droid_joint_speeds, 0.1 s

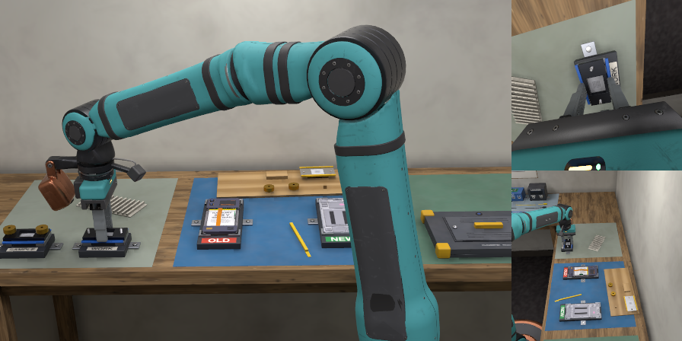R joints -33 5 106 0 68 -28, 587 346 40, 1 0 -100, -88 48 -1, 39. Camera -651 639 696, 82 -42 -40, -47 -88 -2

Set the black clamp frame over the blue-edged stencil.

[-0.01, 0.02, -0.02, 0.00, 0.00, 0.01, 0.70]
